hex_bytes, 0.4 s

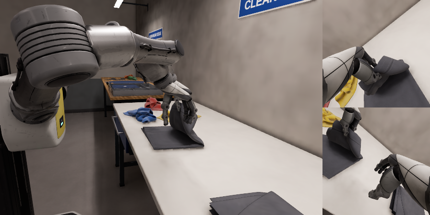R 61 217 680, 0 100 0, 91 0 41, 69, tips 12 9 134, 25 94 135, 7 94 136, -12 94 132. L 111 241 929, 0 100 0, -94 0 -33, 1, tips 16 -37 134, 27 -54 136, 2 -54 137, -11 -50 131. Base. Camera 1227, 1 24 97, 100 -3 0

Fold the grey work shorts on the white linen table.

8017DF7EE8008008005638008008008008008008008008008008008008028207E9800800800FFF8008008008008008008008008008008008007FF8017FF
